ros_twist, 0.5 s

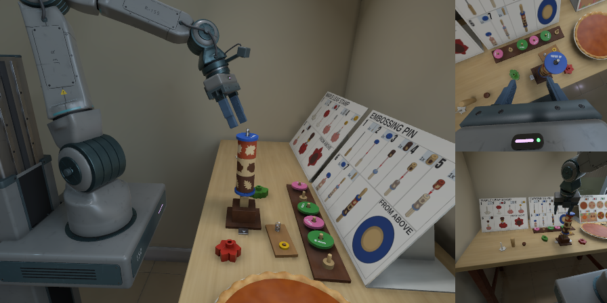R 396 106 250, 42 -20 -88, -35 -94 4, 64. Camera 375 -569 409, 0 94 -34, 100 1 3

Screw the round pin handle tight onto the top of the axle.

twist: {linear: {x: 0.016, y: 0.216, z: -0.089}, angular: {x: -0.01, y: 0.37, z: 0.39}}
gripper: {position: 0.064}
